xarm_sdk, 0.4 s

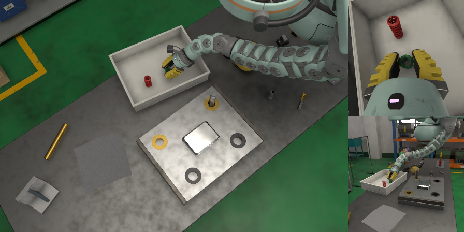R 122 -537 -5, 29 -68 -67, -92 -38 -1, 25. Camera 785 -397 1159, -37 -7 -93, -13 99 -2
arm.set_servo_cartesian([121.5, -537.0, -4.5, -178.9, -47.7, -68.5])
arm.set_gripper_position(242)

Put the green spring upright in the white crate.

arm.set_servo_cartesian([122.4, -535.9, -6.6, -178.9, -47.7, -68.5])
arm.set_gripper_position(573)
